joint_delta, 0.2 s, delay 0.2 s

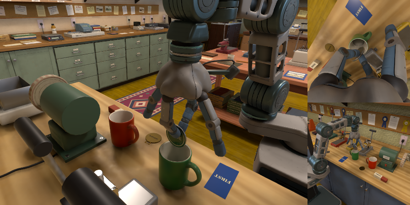R joints -19 -60 15 78 0 88 -10, 287 439 1019, 0 0 -100, 0 100 0, 0, tips 0 -9 157, 100 0 155, 0 9 157, -100 0 155. Torso joints 502. Camera 84 744 1269, 60 -66 -45, -73 -68 2

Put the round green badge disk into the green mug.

R512486503531502464499500t500508496i500500500m500488493r500500500
